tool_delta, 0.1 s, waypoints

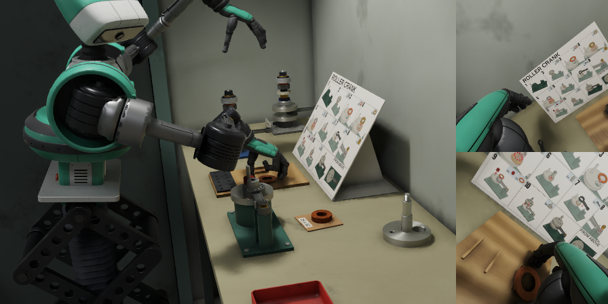R 63 635 1622, 1 100 0, 99 -1 15, 66, tips 15 6 124, 24 87 125, 6 87 125, -10 40 66, -22 39 60. L 27 276 1799, 1 100 -1, -99 0 -15, 96, tips 15 12 123, 21 -106 124, 4 -106 125, -13 -107 122, -28 -104 102. Base. Camera 660, -3 32 95, 100 8 0

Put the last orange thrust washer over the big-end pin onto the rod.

R500500500500500499489t500506500i500495500m500495500r500500500l500500500 L500500500499499499500 B500500500
